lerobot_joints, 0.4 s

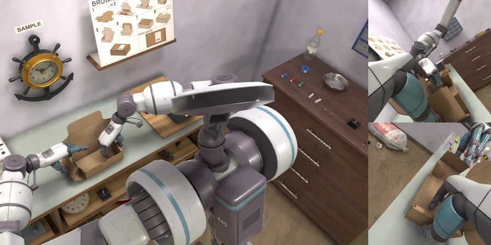R joints 80 34 -86 97 85 -53 -36, 606 22 24, 0 -7 -100, -4 100 -7, 26, tips 21 25 153, 23 87 153, 9 55 78. L joints 47 54 -43 91 135 -62 -90, 606 198 104, 3 -62 -79, -2 79 -62, 82, tips 21 14 152, 21 -123 155, 9 -55 93. Torso joints 517. Base. Camera -291 508 1367, 47 -49 -74, -63 -77 11
{"right_j1.pos": 80.0, "right_j2.pos": 34.2, "right_j3.pos": -86.2, "right_j4.pos": 96.6, "right_j5.pos": 85.0, "right_j6.pos": -53.3, "right_j7.pos": -36.1, "right_grip.pos": 22, "right_thumb_x.pos": 21.5, "right_thumb_y.pos": 24.6, "right_thumb_z.pos": 153.1, "right_index_x.pos": 22.6, "right_index_y.pos": 86.6, "right_index_z.pos": 152.7, "right_middle_x.pos": 8.7, "right_middle_y.pos": 55.4, "right_middle_z.pos": 78.5, "left_j1.pos": 47.1, "left_j2.pos": 53.9, "left_j3.pos": -43.4, "left_j4.pos": 91.3, "left_j5.pos": 135.2, "left_j6.pos": -62.1, "left_j7.pos": -90.1, "left_grip.pos": 69, "left_thumb_x.pos": 21.3, "left_thumb_y.pos": 13.9, "left_thumb_z.pos": 151.7, "left_index_x.pos": 21.0, "left_index_y.pos": -123.4, "left_index_z.pos": 154.5, "left_middle_x.pos": 8.9, "left_middle_y.pos": -54.5, "left_middle_z.pos": 92.7, "t1.pos": 516.6, "forward.pos": 0.0, "left.pos": 0.0, "turn_left.pos": 0.0}

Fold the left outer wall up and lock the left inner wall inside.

{"right_j1.pos": 80.0, "right_j2.pos": 33.5, "right_j3.pos": -87.2, "right_j4.pos": 95.8, "right_j5.pos": 83.7, "right_j6.pos": -53.9, "right_j7.pos": -35.6, "right_grip.pos": 9, "right_thumb_x.pos": 22.4, "right_thumb_y.pos": 40.0, "right_thumb_z.pos": 150.7, "right_index_x.pos": 23.5, "right_index_y.pos": 79.3, "right_index_z.pos": 152.5, "right_middle_x.pos": 8.7, "right_middle_y.pos": 55.4, "right_middle_z.pos": 78.4, "left_j1.pos": 44.5, "left_j2.pos": 49.7, "left_j3.pos": -40.5, "left_j4.pos": 89.8, "left_j5.pos": 140.0, "left_j6.pos": -63.1, "left_j7.pos": -93.8, "left_grip.pos": 47, "left_thumb_x.pos": 21.3, "left_thumb_y.pos": -2.3, "left_thumb_z.pos": 154.7, "left_index_x.pos": 21.0, "left_index_y.pos": -123.4, "left_index_z.pos": 154.5, "left_middle_x.pos": 8.8, "left_middle_y.pos": -53.9, "left_middle_z.pos": 92.3, "t1.pos": 515.1, "forward.pos": 0.0, "left.pos": -0.2, "turn_left.pos": -0.1}
